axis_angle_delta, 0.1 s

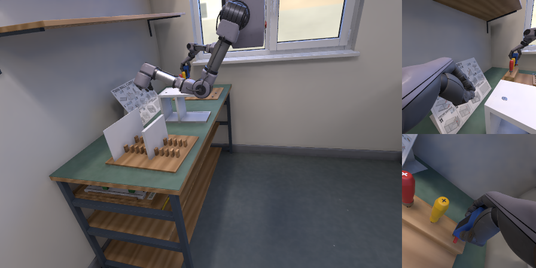R 593 -597 988, 1 3 -100, 100 4 1, 36, tips 15 22 124, 23 72 125, 5 72 125, -13 71 122, -32 67 109. L 583 98 1057, -3 -66 -75, -76 50 -42, 0, tips 14 -38 123, 20 -48 125, 5 -50 124, -11 -51 122, -37 -88 109. Base. Camera -108 1306 1417, 28 -84 -47, -96 -26 -11

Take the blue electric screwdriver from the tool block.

right position: 0.1 -0.1 2.2; rotation: -0.89 -0.46 -0.01 0.1; gripper: 2.1; thumb: 0.4 3.9 -1.5; index: -0.2 -2.3 -0.7; middle: 0.0 -1.3 -0.4; ring: 0.0 -0.7 -0.2; little: 0.0 0.0 0.0
left position: 0.0 0.0 0.0; thumb: 0.1 -0.4 -0.1; index: 0.0 -0.3 0.0; middle: 0.0 0.1 0.0; ring: 0.0 0.0 0.0; little: 0.0 0.0 0.0
base: 0.0 0.0 0.0
